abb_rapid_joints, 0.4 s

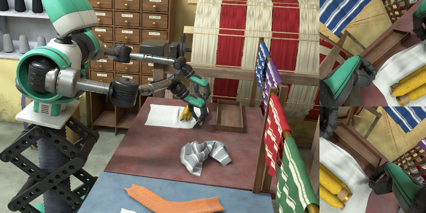R joints 88 -2 -93 63 38 -67 76, 632 121 843, 13 1 -99, 99 2 13, 0, tips 16 44 122, 20 58 125, 4 59 125, -13 54 122, -28 55 109. L joints 67 58 -59 84 63 -46 14, 655 326 860, 14 -2 -99, -97 20 -14, 0, tips 14 -50 120, 21 -56 125, 5 -54 123, -13 -52 122, -28 -54 109. Torso joints 210. Base. Camera 563 -1357 1513, -7 92 -39, 100 9 3
T_ROB_R: MoveAbsJ [88.3,-2.1,-92.6,62.5,37.9,-67.0,76.2], vmax, fine, tool0;
T_ROB_R: g_MoveTo 0.0;
T_ROB_R: Set_thumb [16.2,44.1,121.8];
T_ROB_R: Set_index [20.5,57.9,124.8];
T_ROB_R: Set_middle [4.4,58.9,125.1];
T_ROB_R: Set_ring [-12.8,53.7,121.9];
T_ROB_R: Set_little [-27.9,55.3,109.1];
T_ROB_L: MoveAbsJ [67.0,58.4,-59.3,84.1,63.5,-46.1,13.6], vmax, fine, tool0;
T_ROB_L: g_MoveTo 0.0;
T_ROB_L: Set_thumb [14.4,-50.0,120.1];
T_ROB_L: Set_index [21.5,-55.6,124.7];
T_ROB_L: Set_middle [4.5,-53.8,123.4];
T_ROB_L: Set_ring [-12.8,-52.2,122.0];
T_ROB_L: Set_little [-28.1,-54.3,108.8];
Set_torso [210.5];
Set_base [0.0,0.0,0.0];

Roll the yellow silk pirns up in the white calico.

T_ROB_R: MoveAbsJ [90.5,1.3,-95.7,73.6,32.3,-70.6,84.6], vmax, fine, tool0;
T_ROB_R: Set_thumb [17.1,56.7,116.7];
T_ROB_R: Set_index [20.1,47.9,120.9];
T_ROB_R: Set_middle [4.7,52.9,122.6];
T_ROB_R: Set_ring [-12.8,54.5,121.9];
T_ROB_L: MoveAbsJ [61.2,67.0,-57.4,95.0,58.2,-37.2,21.7], vmax, fine, tool0;
T_ROB_L: Set_thumb [17.2,-59.6,115.3];
T_ROB_L: Set_index [20.4,-46.0,120.6];
T_ROB_L: Set_middle [3.9,-52.7,123.1];
T_ROB_L: Set_little [-28.0,-54.3,108.8];
Set_torso [209.6];
Set_base [0.1,-0.1,0.0];
